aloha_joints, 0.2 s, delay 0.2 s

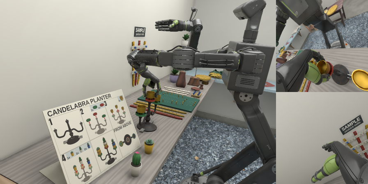R joints 68 34 -26 130 32 -89 115, 505 -123 569, 62 75 -23, 78 -61 13, 96, tips 15 -12 123, 21 106 124, 4 106 125, -13 107 122, -28 104 102. L joints 89 28 -97 63 126 -98 -116, 484 162 199, 0 -1 -100, 87 49 0, 45, tips 20 -14 125, 25 -74 126, 5 -74 126, -10 -43 56, -22 -42 51. Torso joints 444. Base. Camera 296 1258 545, 22 -93 -29, -96 -26 9
[1.549, 0.493, -1.701, 1.101, 2.201, -1.717, -2.017, 0.47, 0.020, -0.014, 0.125, 0.025, -0.074, 0.126, 0.005, -0.074, 0.126, -0.010, -0.043, 0.056, -0.022, -0.042, 0.051, 1.186, 0.596, -0.454, 2.262, 0.555, -1.556, 2.006, 1.00, 0.015, -0.012, 0.123, 0.021, 0.106, 0.124, 0.004, 0.106, 0.125, -0.013, 0.107, 0.122, -0.028, 0.104, 0.102, 0.444, 0.000, 0.000, 0.000]

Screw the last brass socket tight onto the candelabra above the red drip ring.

[1.531, 0.699, -1.674, 1.342, 2.226, -1.346, -1.497, 0.60, 0.016, -0.010, 0.124, 0.023, -0.082, 0.126, 0.007, -0.083, 0.125, -0.010, -0.041, 0.062, -0.021, -0.039, 0.058, 1.177, 0.599, -0.454, 2.268, 0.551, -1.554, 2.008, 1.00, 0.015, -0.012, 0.123, 0.021, 0.106, 0.124, 0.004, 0.106, 0.125, -0.013, 0.107, 0.122, -0.028, 0.104, 0.102, 0.447, 0.000, 0.000, 0.000]
